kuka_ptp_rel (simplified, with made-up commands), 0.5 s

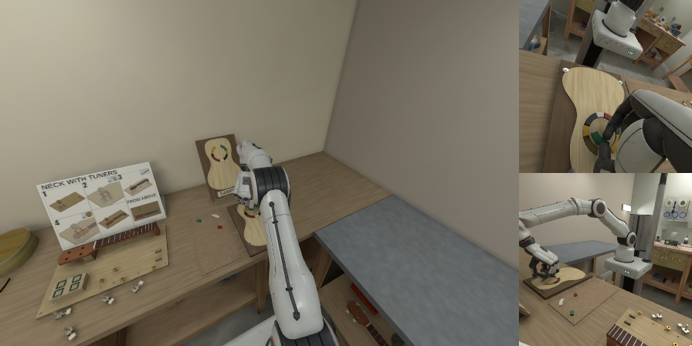R joints 13 53 56 -36 123 156, 652 -138 39, 10 -11 -99, -85 51 -14, 0, tips 24 50 155, 26 79 157, 9 64 89, -15 61 79, -31 60 72. Torso joints 522. Base. Camera 22 118 726, 74 -35 -58, -43 -90 0

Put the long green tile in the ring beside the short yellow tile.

PTP_REL {A1 0.93, A2 2.17, A3 -2.88, A4 0.52, A5 -0.13, A6 1.42}
